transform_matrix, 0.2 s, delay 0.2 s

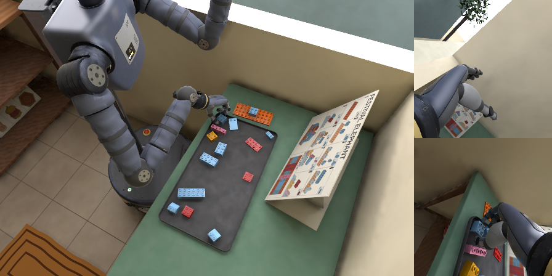R 428 -34 818, 35 -21 -91, 52 85 1, 26, tips 15 18 124, 15 75 125, 6 43 74, -10 41 66, -22 39 60. L 600 9 1360, 30 -95 -1, -95 -30 5, 96, tips 15 12 123, 21 -106 124, 4 -106 125, -13 -107 122, -28 -104 102. Camera 520 -726 1785, -12 51 -85, 99 14 -5
right matrix: -0.777 0.521 0.353 0.428 0.479 0.853 -0.207 -0.034 -0.409 0.008 -0.912 0.818; gripper: 0.026; thumb: 0.015 0.018 0.124; index: 0.015 0.075 0.125; middle: 0.006 0.043 0.074; ring: -0.010 0.041 0.066; little: -0.022 0.039 0.060
left matrix: 0.048 -0.953 0.298 0.600 0.005 -0.298 -0.954 0.009 0.999 0.047 -0.009 1.360; gripper: 0.096; thumb: 0.015 0.012 0.123; index: 0.021 -0.106 0.124; middle: 0.004 -0.106 0.125; ring: -0.013 -0.107 0.122; little: -0.028 -0.104 0.102

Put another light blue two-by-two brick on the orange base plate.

right matrix: -0.779 0.521 0.350 0.424 0.477 0.853 -0.210 -0.040 -0.408 0.003 -0.913 0.816; gripper: 0.008; thumb: 0.016 0.034 0.121; index: 0.017 0.061 0.122; middle: 0.006 0.043 0.071; ring: -0.010 0.041 0.063; little: -0.021 0.039 0.058
left matrix: 0.048 -0.953 0.298 0.600 0.005 -0.298 -0.954 0.009 0.999 0.048 -0.009 1.360
